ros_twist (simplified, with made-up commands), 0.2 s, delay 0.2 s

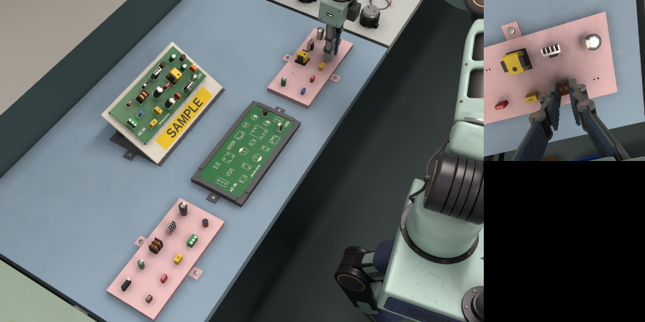R 379 -475 39, 0 0 -100, -18 -98 0, 15. Base. Camera 172 693 1158, 21 -55 -81, -93 -36 0

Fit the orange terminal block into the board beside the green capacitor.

twist: {linear: {x: 0.006, y: 0.043, z: 0.103}, angular: {x: 0.02, y: 0.00, z: -0.23}}
gripper: {position: 0.008}
cmd_vel: {linear: {x: 0.000, y: 0.000}, angular: {z: 0.00}}
